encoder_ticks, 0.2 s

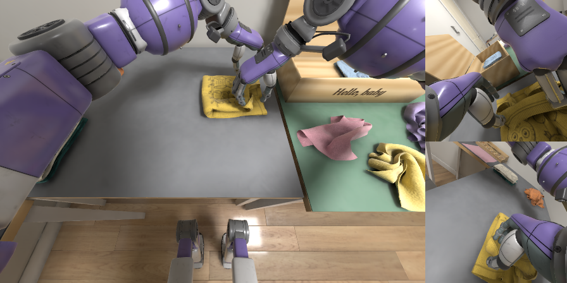R joints 112 48 -72 105 99 -77 -35, 486 -116 59, -1 -15 -99, 0 99 -15, 41, tips 15 19 124, 21 74 125, 4 75 126, -13 75 121. L joints 116 9 -79 59 105 -56 -40, 617 -116 59, 3 -14 -99, -15 98 -15, 40, tips 15 -19 124, 21 -74 126, 4 -74 126, -13 -75 122. Torso joints 280. Base. Head 0 62. Camera 188 0 362, 47 0 -88, 0 -100 0
3317,2595,1234,3246,3180,1174,1648,41,15,19,124,21,74,125,4,75,126,-13,75,121,3373,2154,1153,2723,3238,1407,1590,40,15,-19,124,21,-74,126,4,-74,126,-13,-75,122,280,0,0,2048,2048,2754

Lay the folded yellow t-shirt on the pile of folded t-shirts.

3345,2558,1216,3241,3152,1139,1690,40,15,18,125,21,74,125,4,75,126,-13,74,121,3348,2192,1179,2760,3266,1424,1551,40,15,-19,124,21,-74,126,4,-75,125,-13,-75,122,279,0,0,2048,2047,2754
